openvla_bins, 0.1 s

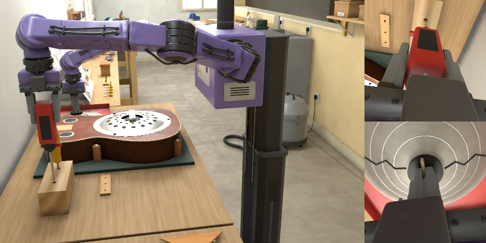R -472 -59 1756, 2 95 33, -99 7 -14, 3. L -346 -10 1004, 1 95 32, -99 7 -15, 46. Base. Camera 552, -2 -95 -32

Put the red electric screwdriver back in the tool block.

128 128 128 128 128 128 0 128 130 129 128 128 128 98 128 128 128
